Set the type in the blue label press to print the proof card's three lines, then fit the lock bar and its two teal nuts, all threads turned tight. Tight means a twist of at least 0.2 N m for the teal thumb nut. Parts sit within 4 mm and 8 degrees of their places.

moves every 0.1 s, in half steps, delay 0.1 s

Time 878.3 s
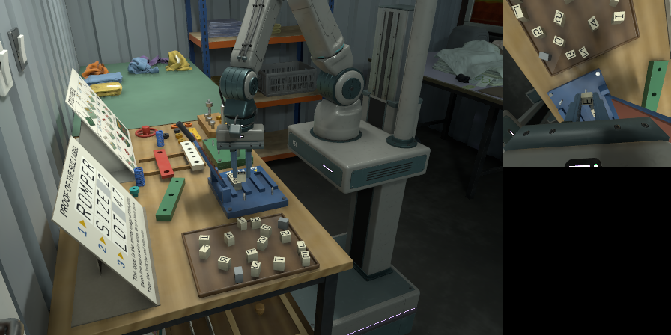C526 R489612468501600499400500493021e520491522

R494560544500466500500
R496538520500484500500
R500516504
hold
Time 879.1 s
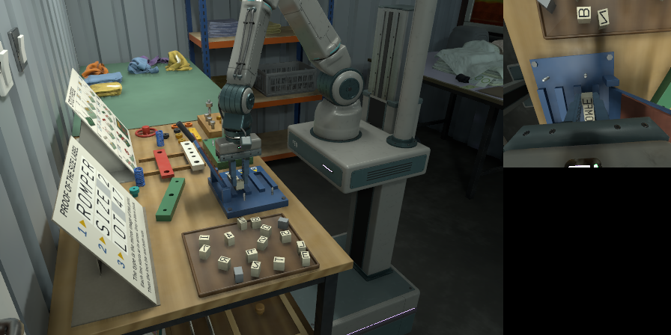C526 R487624478501600499406500465021e513495525

R498512504
R498516504
R500514502
R500510502
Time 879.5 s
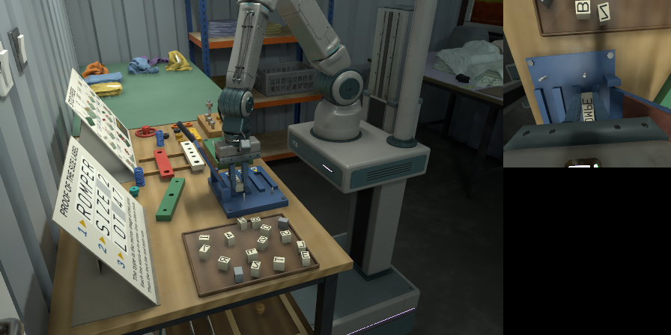C526 R487626479501600499406500465021e512496524

hold
hold
hold
R500502500500498500510
R500502500500498500508
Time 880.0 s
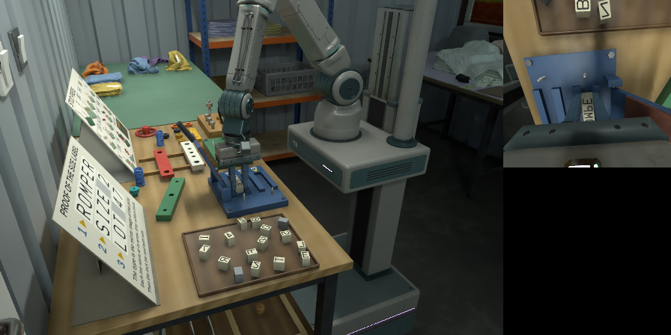C526 R487627479501600499406500465021e511496524

R500502500500500500500
hold
R500490500
R502478496500502500500
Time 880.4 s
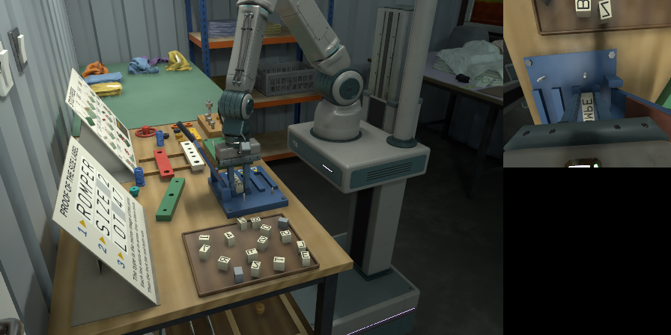C526 R487627479501600499406500465029e511496524

R512458478500508500500
R528440450500518500500
R540442418500526500500
R548466392500530500500
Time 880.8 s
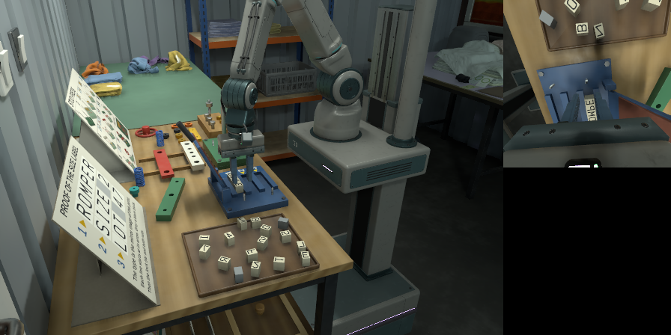C526 R491618473500600499404500473029e516493524

R540490376500532500500
R528500368500534500500
R508500366500536500500
R490500366500536500500
